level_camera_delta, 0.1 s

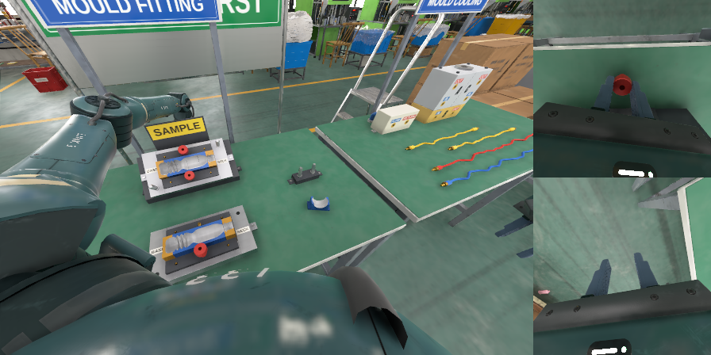R 577 401 179, 0 100 1, -12 -1 99, 39. L -302 464 608, -1 100 0, 99 1 11, 27. Base. Head 24 46. Camera 497, 0 72 70, 100 0 0

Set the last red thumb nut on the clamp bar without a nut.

R500500500 L501495500500500500489 B500500500
